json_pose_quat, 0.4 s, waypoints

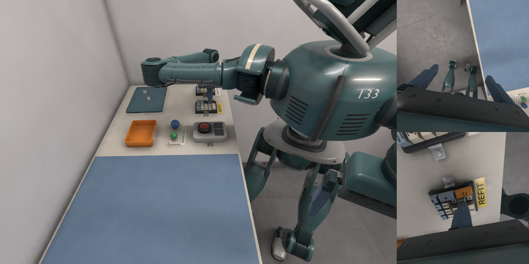R -105 -443 46, 14 7 -99, -49 87 0, 0. L 411 70 276, 0 0 -100, 0 -100 0, 110. Base. Camera 633 -68 586, -63 -39 -67, -50 87 -3
{"right": {"position": [-0.105, -0.443, 0.046], "rotation": [0.075, -0.251, 0.965, 0.018], "gripper": 0.000}, "left": {"position": [0.411, 0.070, 0.276], "rotation": [0.001, 1.000, 0.000, 0.000], "gripper": 0.110}, "base": [0.000, 0.000, 0.000]}

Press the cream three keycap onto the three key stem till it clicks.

{"right": {"position": [-0.104, -0.445, 0.045], "rotation": [0.075, -0.251, 0.965, 0.020]}, "left": {"position": [0.411, 0.068, 0.276], "rotation": [0.000, 1.000, 0.000, 0.000]}}
